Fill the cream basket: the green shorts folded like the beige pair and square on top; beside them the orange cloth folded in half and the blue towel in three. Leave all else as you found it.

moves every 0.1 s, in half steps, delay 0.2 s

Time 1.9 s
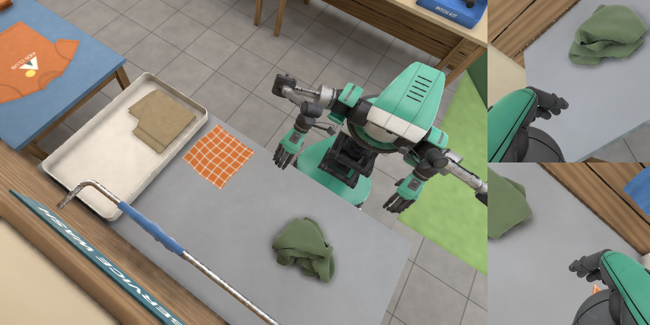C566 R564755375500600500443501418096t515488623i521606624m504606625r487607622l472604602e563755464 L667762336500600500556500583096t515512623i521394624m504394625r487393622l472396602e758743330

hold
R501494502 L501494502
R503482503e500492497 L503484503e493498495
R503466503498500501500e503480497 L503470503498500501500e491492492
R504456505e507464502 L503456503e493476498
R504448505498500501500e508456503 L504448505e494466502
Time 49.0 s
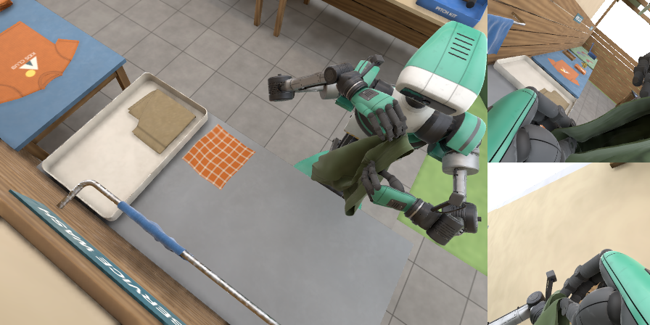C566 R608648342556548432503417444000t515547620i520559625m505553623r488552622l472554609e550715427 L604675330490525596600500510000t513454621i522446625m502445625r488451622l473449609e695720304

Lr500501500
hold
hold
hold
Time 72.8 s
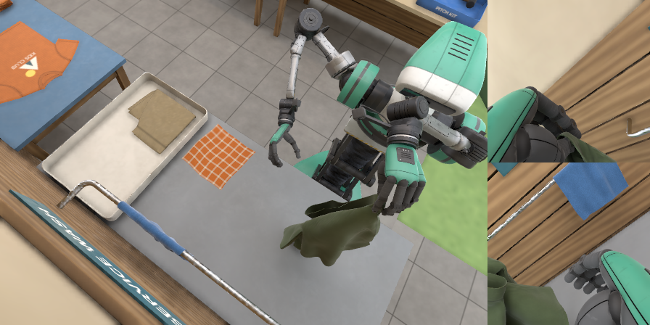C566 R557733360542526413410500456062t515508624i521585625m504585625r487585622l472588609e577693489 L583643292487574434524567570000t513452621i522446625m502445625r488452622l473450609e670667342

R503488470503490500500
R501486465501490502500
R503484460501488502500
R503480455503486503500
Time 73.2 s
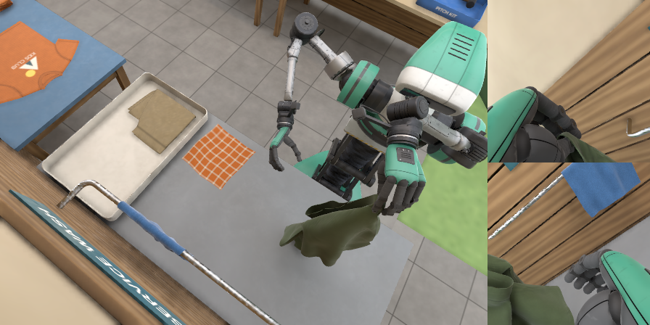C566 R557731354548527417413500450062t515508624i521585625m504585625r487585622l472588609e572697485 L583643292487574434524567570000t513452621i522446625m502445625r488452622l473450609e671667342

R502480451503484503500
R503482449503484503500
R502478448501484502500
R502478448501486502500
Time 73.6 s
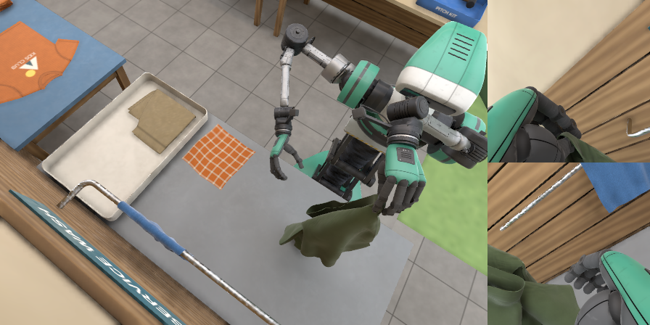C566 R558728345556529422419500442062t515508624i521585625m504585625r487585622l472588609e566705481 L583643292487574434524567570000t513452621i522446625m502445625r488452622l473450609e671667342

R503478446501484502500
R502480448503484503500 L501498502
R502480451503486503500
R503480452503486503500
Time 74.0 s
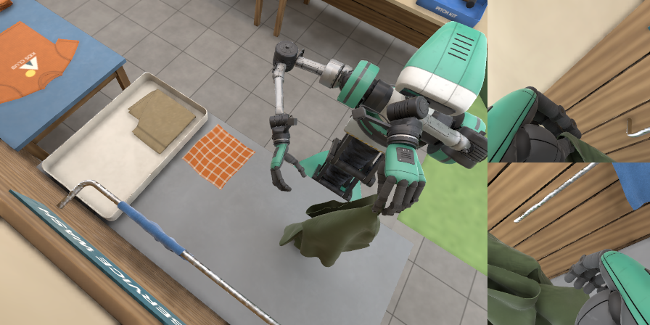C566 R559723334565531430427500432062t515508624i521585625m504585625r487585622l472588609e558716470 L583643292487574434524567570000t513452621i522446625m502445625r488452622l473450609e670667342

R504482456501488502500
R504484462501488502500
R501486467501490502500
R500488473501494502500
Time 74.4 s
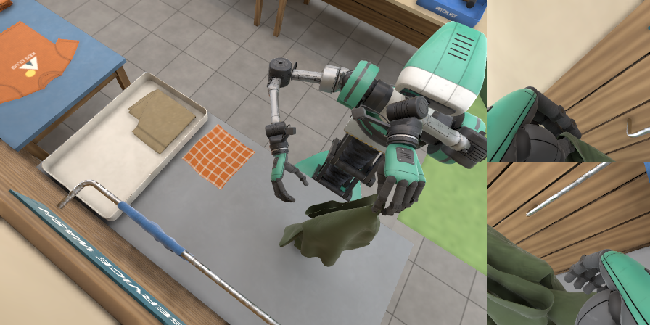C566 R560719324572533438435500424062t515508624i521585625m504585625r487585622l472588609e553726453 L583643292487574434524567570000t513452621i522446625m502445625r488452622l473450609e670667342

R503492482500496500500
R504496489500496500500
R502496496
hold
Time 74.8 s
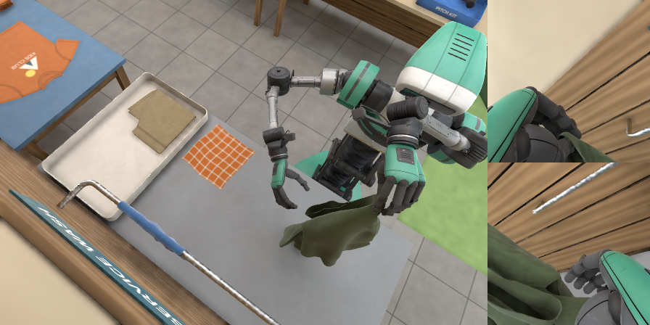C566 R560718320574534442438501422062t515508624i521585625m504585625r487585622l472588609e552728447 L583643292487574434524567570000t513452621i522446625m502445625r488452622l473450609e670667342

hold
hold
hold
hold
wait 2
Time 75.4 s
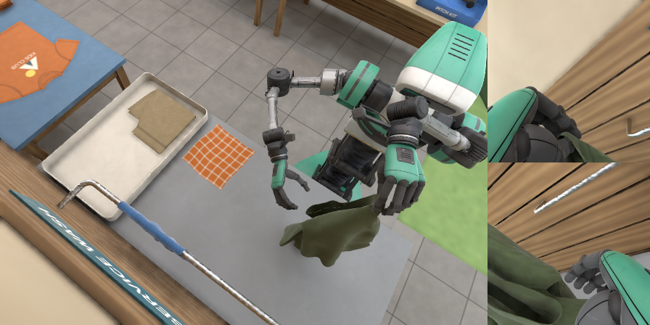C566 R560718319574534442438500421062t515508624i521585625m504585625r487585622l472588609e552729446 L583643292487574434524567570000t513452621i522446625m502445625r488452622l473450609e670667342

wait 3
R503500497
R506502495t500501500i500499500
R513504491
R518506487m500499500l500499500
R522510483
R525512480m501500500r500499500
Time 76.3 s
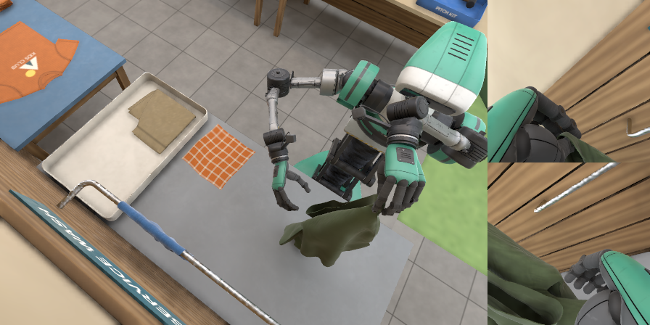C566 R562718318574534442438500421061t515509624i521585625m504585625r487585622l472588609e552729445 L583643292487574434524567570000t513452621i522446625m502445625r488452622l473450609e670667342

R527512479m500499500
R528512478500500503500t500501500i500499500m501500500
R528510478m500499500
R528510481r500499500l500499500
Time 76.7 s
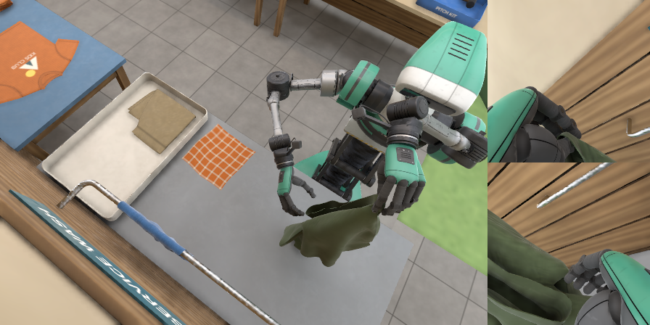C566 R566721314574534442438501421061t515509624i521585625m504585625r487585622l472587609e552730442 L583643292487574434524567570000t513452621i522446625m502445625r488452622l473450609e670667342

R522510483t500501500
R519508486
R515506490i500499500m500499500
R510504494
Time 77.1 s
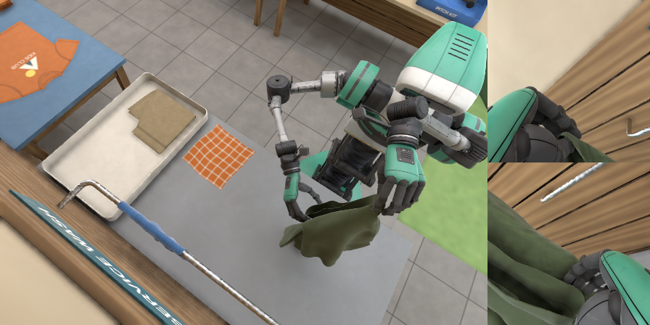C566 R571723310574535442438500421059t515510624i521584625m504584625r487584622l472586609e552732438 L583643292487574434524567570000t513452621i522446625m502445625r488452622l473450609e670667342

hold
hold
Rt500503500i500497500m500497500r500497500l500497500
Rt500504500m500499500r500494500l500494500
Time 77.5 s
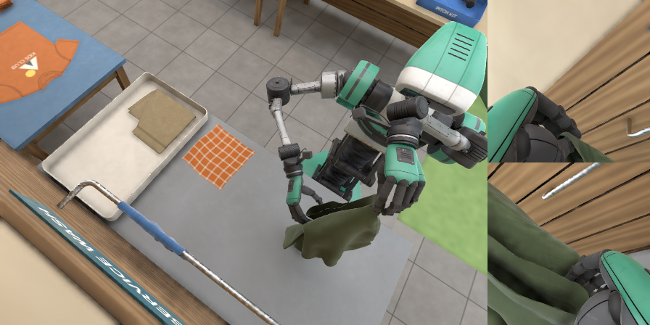C566 R573724308574535442438500421058t515510624i521583625m504583625r487584622l472586609e552732437 L583643292487574434524567570000t513452621i522446625m502445625r488452622l473450609e670667342

Rt500512499i500494500m500497500r500494500l500494500
Rt500503500i500498500m500499500r500498500l500499500
Ri500498500m500498500l500501500
Rt500501500i500498500r500496500l500497500
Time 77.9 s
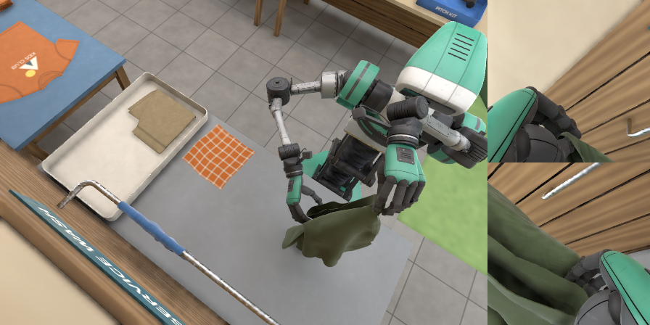C566 R573724308574535442438500421050t515516624i521579625m504581625r487579622l472580609e552732437 L583643292487574434524567570000t513452621i522446625m502445625r488452622l473450609e670667342

Rt500508499i500496500m500498500l500495500
Rt501512499i500494500m500497500r500496500
Rt501511498i500494499m500496499r500497500l500497500
Rt501510498i500493499m500495499r500496500l500496500
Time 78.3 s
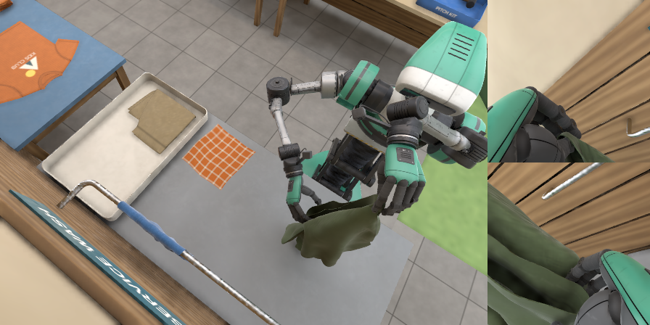C566 R573724308574535442438500421043t515520624i521576625m504579625r487575622l472577609e552732437 L583643292487574434524567570000t513452621i522446625m502445625r488452622l473450609e670667342

Rt500506499m500496499r500496500l500496500
Rm500497500r500496500l500496500
Rt500503500i500497500m500497500r500497500l500497500
Rt500507498i500495499m500496500r500497500l500497500
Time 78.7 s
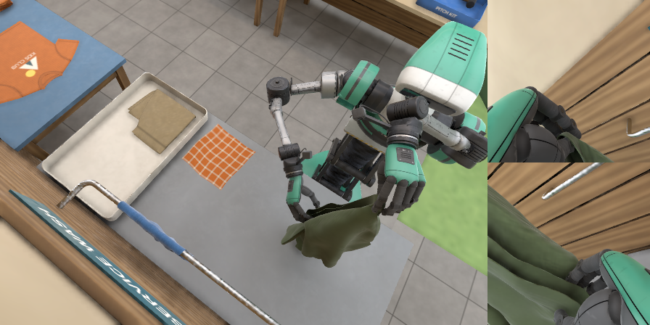C566 R573724308574535442438500421024t516532622i521568624m504574624r487571622l472573609e552732437 L583643292487574434524567570000t513452621i522446625m502445625r488452622l473450609e670667342

Rt500509498i500494499m500495500r500497500l500497500
Rt501513496i499492498m500494499r500497500l500497500
Rt501513495i499491498m500494499r500497500l500497500
Rt501512496i500492498m500494499r500496500l500497500
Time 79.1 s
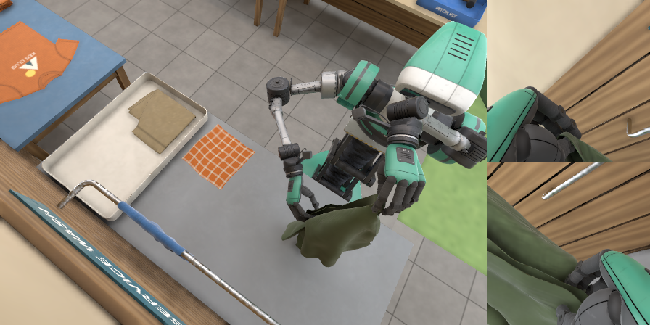C566 R573724308574535442438500421010t516540620i521562623m504568624r487566622l472568609e552732437 L583643292487574434524567570000t513452621i522446625m502445625r488452622l473450609e670667342

Rt502513495i500490498m500495499l500497500
Rt502514494i500489497m500495499r500497500l500496500
Rt502517492i499486495m500494499r500496500l500496500
Ri499485495r500496500l500496500
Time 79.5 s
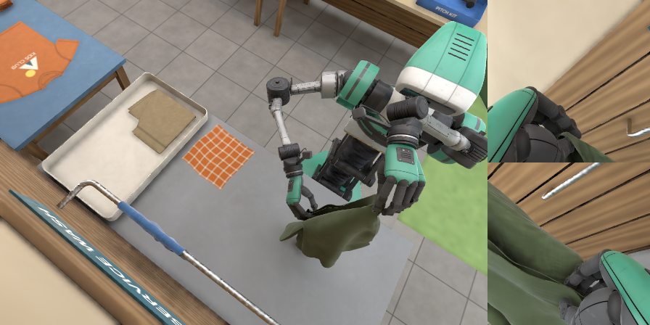C566 R573724308574535442438500421000t516546619i521560624m504562623r487562622l472565609e552732437 L583643292487574434524567570000t513452621i522446625m502445625r488452622l473450609e670667342

Rt503519490i499483494m500494499
Rt503522488i499481493m500493498r500497500l501498500
Rt503523487i499480492m500492497l501498500
Rt503525486i499479492r500498500l500498500
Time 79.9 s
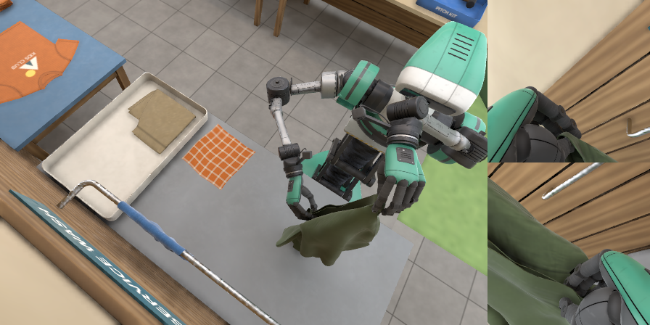C566 R573724308574535442438500421000t516547620i521560625m504559624r487558622l472560609e552732437 L583643292487574434524567570000t513452621i522446625m502445625r488452622l473450609e670667342

Rt503525485i498479491m501492497r500498500l500498500
Rt503525485i495479491m501492497r500498500l500498500
Rm501491497r500498500l500498500
Ri498478491
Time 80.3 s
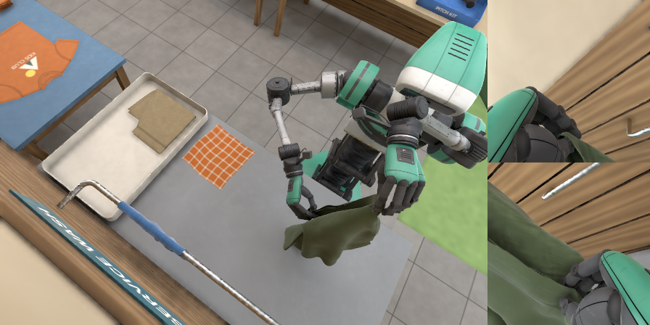C566 R573724308574535442438500421000t516549620i526558625m504558624r487555622l472558609e552732437 L583643292487574434524567570000t513452621i522446625m502445625r488452622l473450609e670667342

Rt506525485i502477490l500499500
Ri502476490r500499500l500499500
Rm501491496
Rt506526485
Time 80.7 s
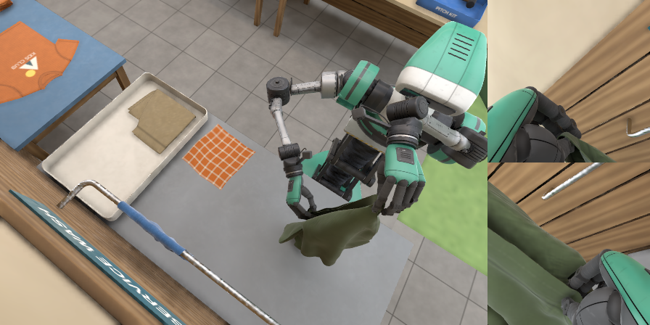C566 R573724308574535442438500421000t514549620i517560626m503557624r487554622l472555609e552732437 L583643292487574434524567570000t513452621i522446625m502445625r488452622l473450609e670667342

hold
Rr500499500l500499500
Ri502475489
Rt506526484
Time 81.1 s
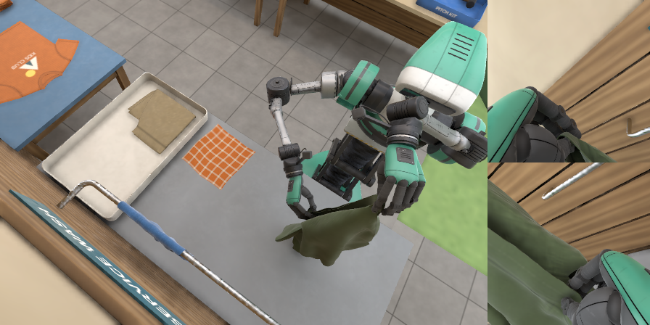C566 R573724308574535442438500421000t514549620i518560626m503557624r487553622l472555609e552732437 L583643292487574434524567570000t513452621i522446625m502445625r488452622l473450609e670667342

hold
Rm501490495
hold
hold
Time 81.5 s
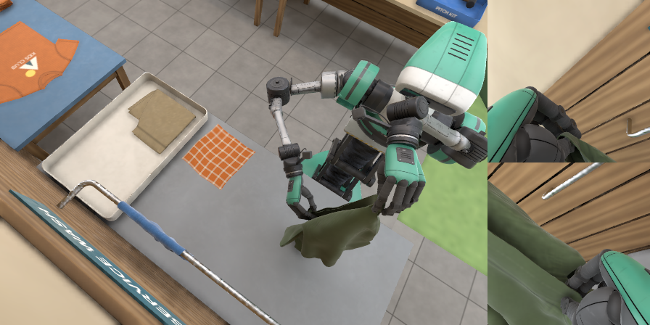C566 R573724308574535442438500421000t515549620i519560626m503557625r487552622l472554609e552732437 L583643292487574434524567570000t513452621i522446625m502445625r488452622l473450609e670667342

hold
hold
hold
hold
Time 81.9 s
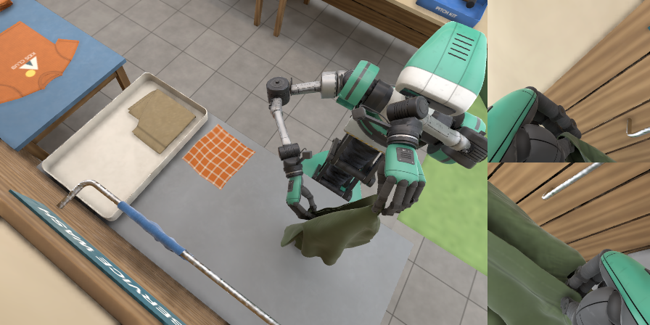C566 R573724308574535442438500421000t515549620i519560626m503557625r487552622l472554609e552732437 L583643292487574434524567570000t513452621i522446625m502445625r488452622l473450609e670667342

hold
hold
hold
hold
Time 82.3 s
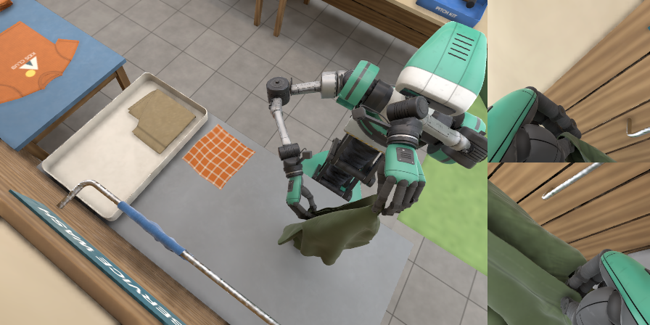C566 R573724308574535442438500421000t515549620i519560626m503557625r487552622l472554609e552732437 L583643292487574434524567570000t513452621i522446625m502445625r488452622l473450609e670667342

hold
hold
hold
hold
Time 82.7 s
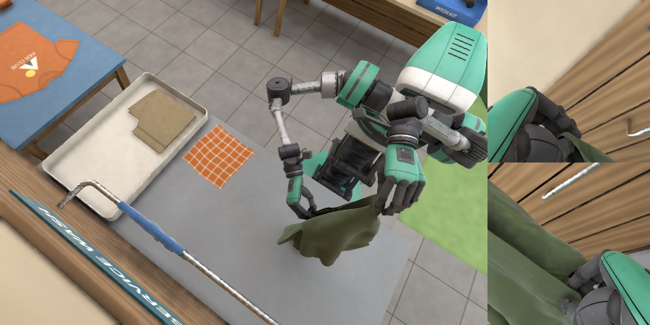C566 R573724308574535442438500421000t515549620i519560626m503557625r487552622l472554609e552732437 L583643292487574434524567570000t513452621i522446625m502445625r488452622l473450609e670667342

hold
hold
hold
hold
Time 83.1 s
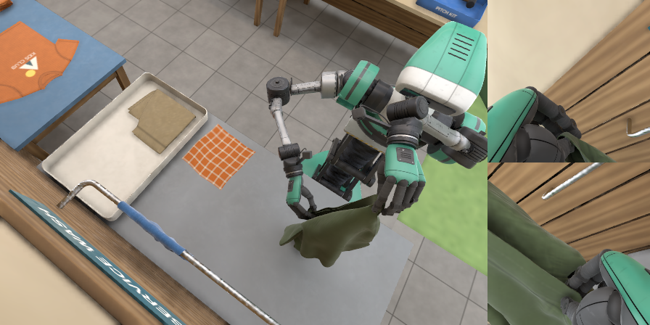C566 R573724308574535442438500421000t515549620i519560626m503557625r487552622l472554609e552732437 L583643292487574434524567570000t513452621i522446625m502445625r488452622l473450609e670667342

hold
hold
hold
hold
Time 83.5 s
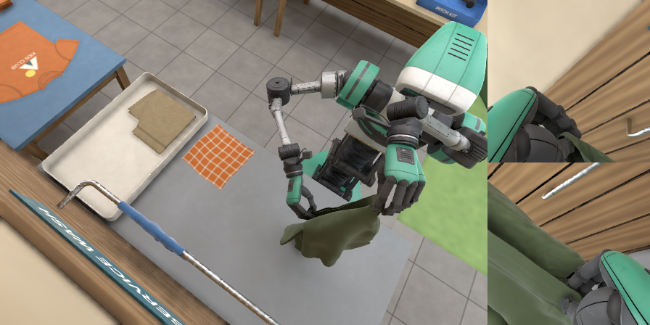C566 R573724308574535442438500421000t515549620i519560626m503557625r487552622l472554609e552732437 L583643292487574434524567570000t513452621i522446625m502445625r488452622l473450609e670667342

hold
hold
hold
hold
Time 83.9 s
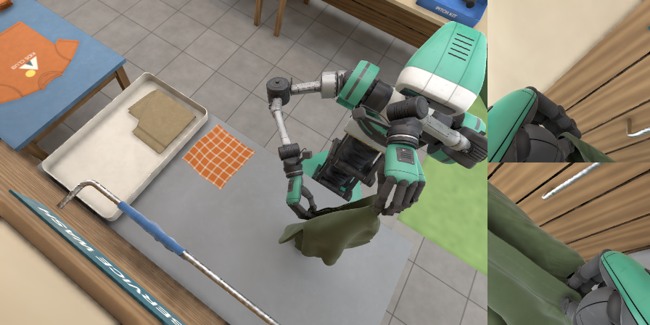C566 R573724308574535442438500421000t515549620i519560626m503557625r487552622l472554609e552732437 L583643292487574434524567570000t513452621i522446625m502445625r488452622l473450609e670667342

hold
hold
hold
hold
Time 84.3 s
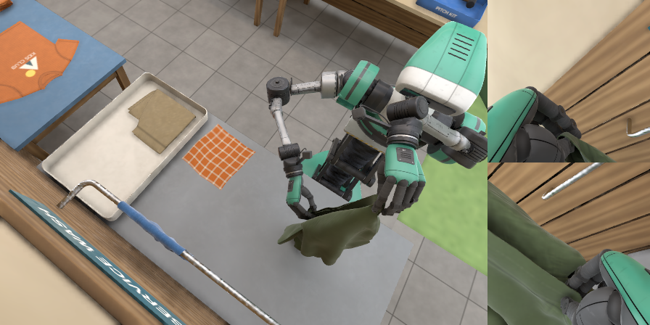C566 R573724308574535442438500421000t515549620i519560626m503557625r487552622l472554609e552732437 L583643292487574434524567570000t513452621i522446625m502445625r488452622l473450609e670667342

hold
hold
hold
hold
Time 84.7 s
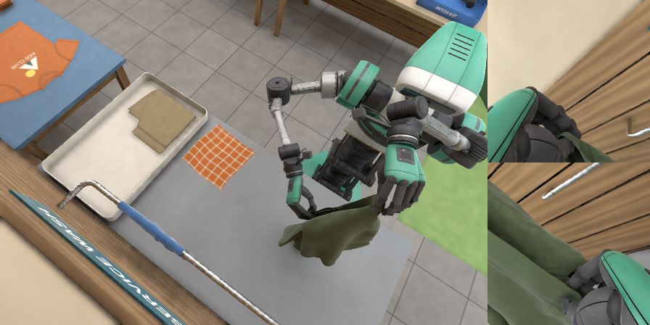C566 R573724308574535442438500421000t515549620i519560626m503557625r487552622l472554609e552732437 L583643292487574434524567570000t513452621i522446625m502445625r488452622l473450609e670667342

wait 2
R500498500
R498496501500502503500 L503498497
R496494501 L506498495
R493494501501502504500 L508498493500502500500
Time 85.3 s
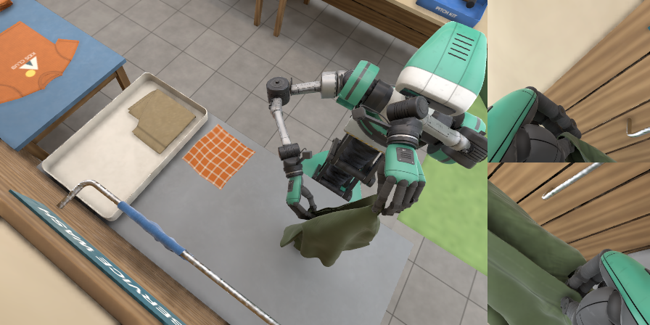C566 R573724308574535442438500421000t515549620i519560626m503557625r487552622l472554609e552732437 L583643292487574434524567570000t513452621i522446625m502445625r488452622l473450609e671667341

R492492499501502507500 L511498491e515492490
R490490501501502510500 L512498487
R487486501502502511500 L514498485503502500500
R483486502503504513500 L514500482
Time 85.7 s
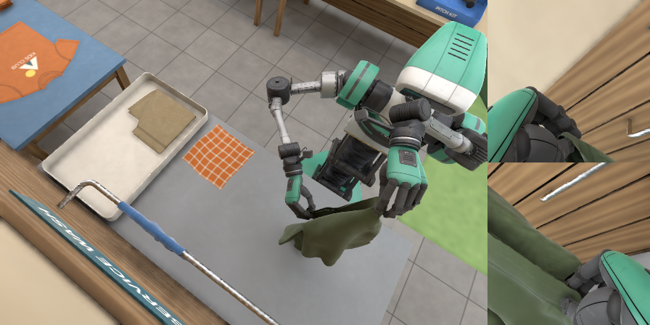C566 R571723308572538441437498422000t515549620i519560626m503557625r487552622l472554609e552731437 L584643290486574434525567570000t513452621i522446625m502445625r488452622l473450609e672666340

R482482500502504514500 L514500480
R482482500502504514500 L516500478500502500500
R482478500502504517500 L518500479
R480478502503506519500 L520502477501502502500
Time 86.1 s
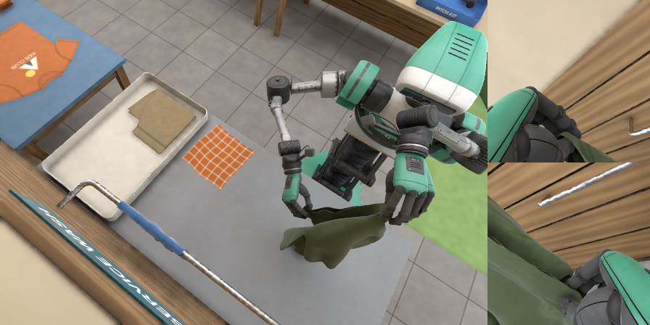C566 R567720308566546440436493424000t515549620i519560626m503557625r487552622l472554609e551728436 L587644286485575435525566571000t513452621i522446625m502445625r488452622l473450609e676666336

R479474500503506519500 L520504474501502502500
R477474499504506520500 L520504474501504502500
R476472497503506521500 L519506473
R475470498503506521500 L520506472503502500500
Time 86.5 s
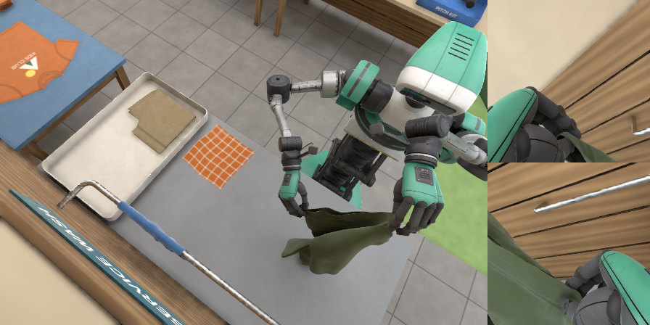C566 R563717308558554439434487426000t515549620i519560626m503557624r487552622l472554609e551726435 L590645281484575436526566571000t513452621i522446625m502445625r488452622l473450609e680667332

R475468498503506521500 L520508472503504500500
R476466497504506523500 L519508473
R478464496504506523500 L520512472501502502500
R478462496504506523500 L520512472501502502500e528504481
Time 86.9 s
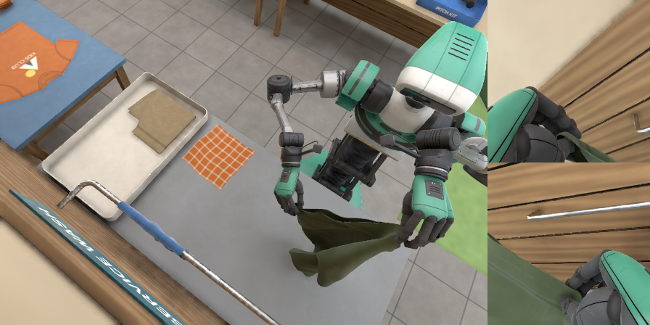C566 R557710308545565438434478428000t515549620i519560626m503557624r487552622l472554609e550722431 L594647274482576438528565571000t513452621i522446625m502445625r488452622l473450609e686669325

R478462496504506523500 L519512473501504502500
R478460496504508526500 L519512473
R479460494504508526500 L517514474503504500500
R481458493503506524500 L516514473
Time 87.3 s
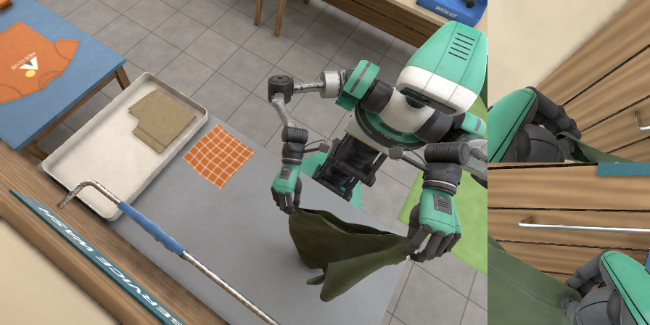C566 R552704307533572439435470430000t515549620i519560626m503557624r487552622l472554609e550718428 L597649269480576438529565571000t513452621i522447625m502445625r488452622l473450609e690669322

R482460492504506523500 L514516474503504500500
R482460492504508523500 L516518476
R482458492503508524500 L514518477501504502500
R484458490503506524500 L513518478
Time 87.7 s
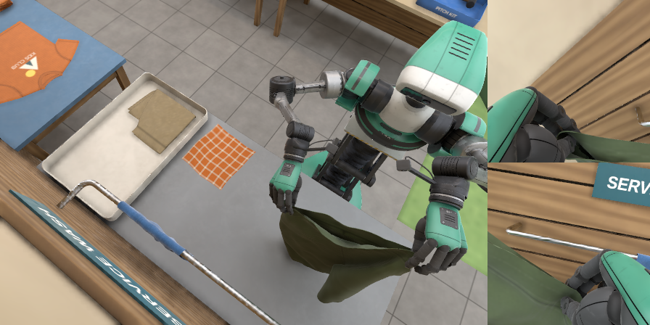C566 R546695305514579441438460432000t515549620i519560626m503557624r487552622l472554609e551712422 L601653263478577441531563571000t513452621i522447625m502445625r488452622l473450609e695673317

R485458489504506523500 L511516479500504500500
R486460491503506521500 L510518481
R488460492503506521500 L510518481503502500500
R489462491503506521500 L508518482503502500500
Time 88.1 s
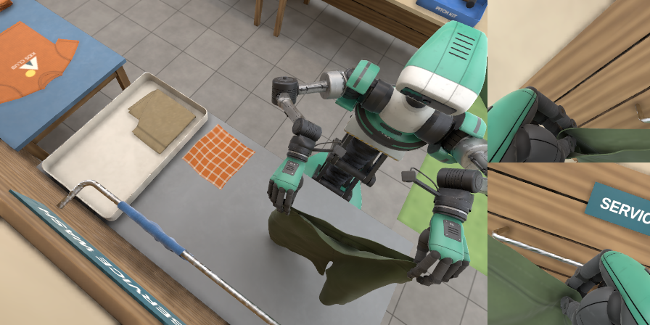C566 R542688303500582443442453433000t515549620i519560626m503557624r487552622l472554609e553708418 L603657258477578441532563571000t513452621i522447625m502445625r488452622l473450609e698675315

R491462489502506520500 L507516483501504502500
R491464489502506517500 L507518486
R491466489502504517500m501491496 L505516488501502502500
R494468490502504517500 L505514488
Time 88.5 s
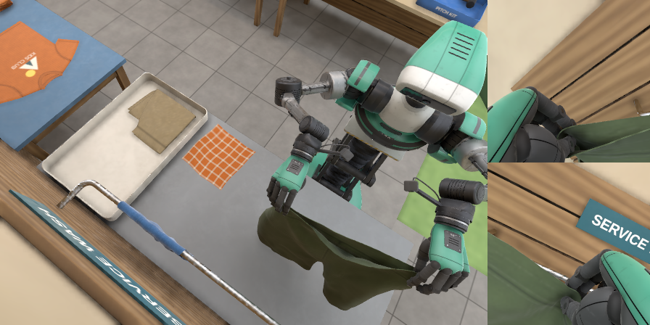C566 R539679301484582445447446435000t515549620i519560626m503557624r487552622l472554609e555701412 L604662254475578443533562571000t513452621i522447625m502445625r488452622l473450609e701679312

R493472492502504514500 L504512489500502500500e510504496
R495472494502504514500 L503512492500504500500e510502496
R495476494502504511500 L503510492
R498478494501504510500 L503510492
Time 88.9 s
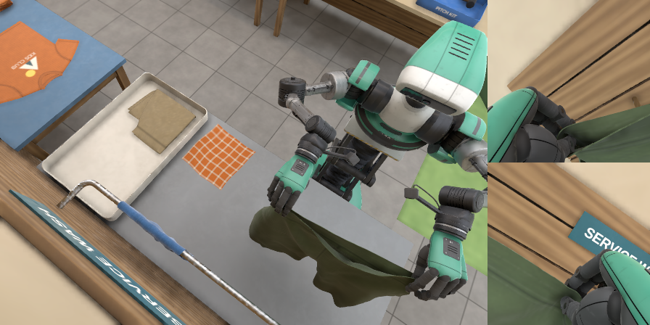C566 R537673298474581447452442435000t515549620i520560626m503557625r487552622l472554609e557698409 L605665251474579444534562571000t513452621i522447625m502445625r488452622l473450609e703680311

R499482496499502508500 L503508495
R497486497501502507500 L503506495
R499488498 L503502497501500502500
R498492501500502503500
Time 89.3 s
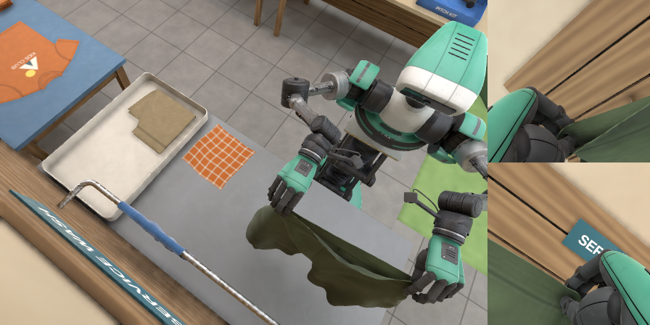C566 R536669297467579449455439435000t515549620i520560626m503557625r487552622l472554609e559695407 L605668250473579444535562571000t513452621i522447625m502445625r488452622l473450609e704681310

R498496501 L504498499
hold
hold
hold
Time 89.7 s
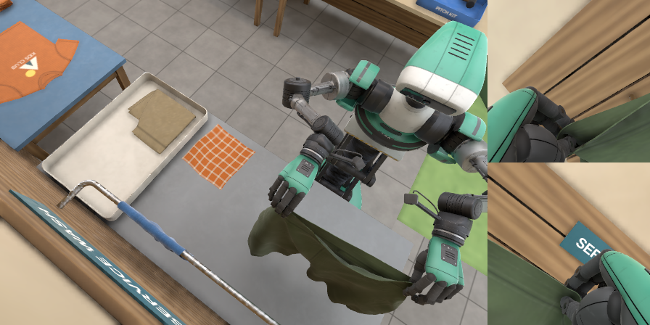C566 R536668297465579449455438435000t515549620i520560626m503557625r487552622l472554609e560695406 L605668250473579445534561571000t513452621i522447625m502445625r488452622l473450609e704681310

hold
hold
hold
hold
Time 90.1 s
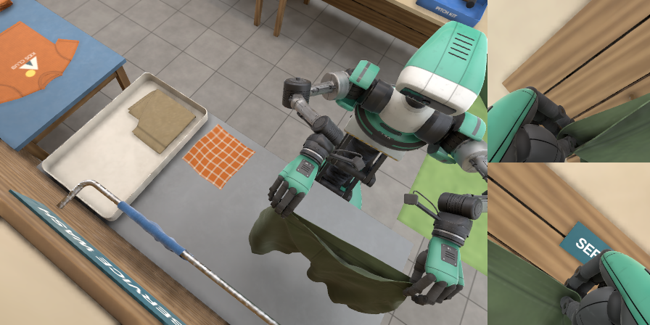C566 R536668296465579449455438435000t515549620i520560626m503557625r487552622l472554609e560695406 L605668250473579445534561571000t513452621i522447625m502445625r488452622l473450609e704681310

hold
hold
hold
hold
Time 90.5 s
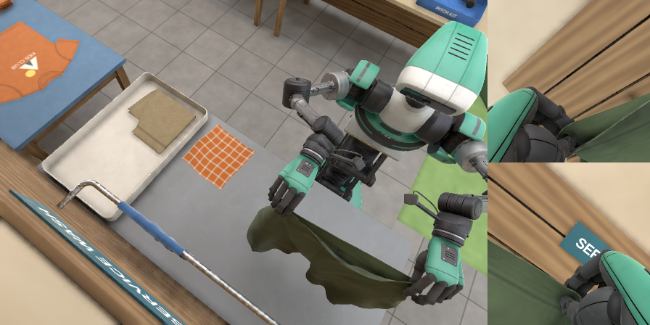C566 R536668296465579449455438435000t515549620i520560626m503557625r487552622l472554609e560695406 L605668250473579445534561571000t513452621i522447625m502445625r488452622l473450609e704681310

hold
hold
hold
hold
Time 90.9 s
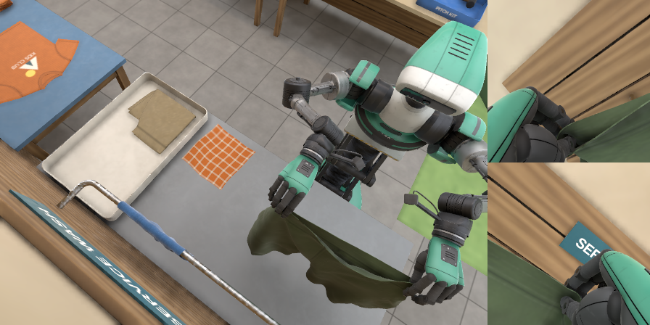C566 R536668296465579449455438435000t515549620i520560626m503557625r487552622l472554609e560695406 L605668250473579445534561571000t513452621i522447625m502445625r488452622l473450609e704681310

hold
hold
hold
hold
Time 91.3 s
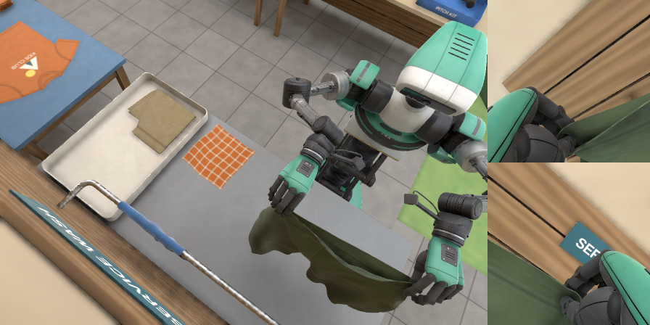C566 R536668296465579449455438435000t515549620i520560626m503557625r487552622l472554609e560695406 L605668250473579445534561571000t513452621i522447625m502445625r488452622l473450609e704681310

hold
hold
hold
hold
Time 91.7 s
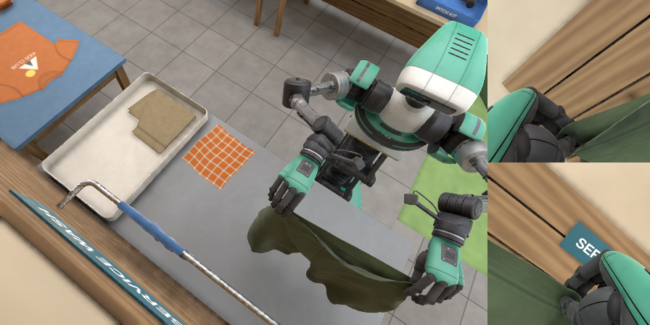C566 R536668296465579449455438435000t515549620i520560626m503557625r487552622l472554609e560695406 L605668250473579445534561571000t513452621i522447625m502445625r488452622l473450609e704681310

hold
hold
hold
hold
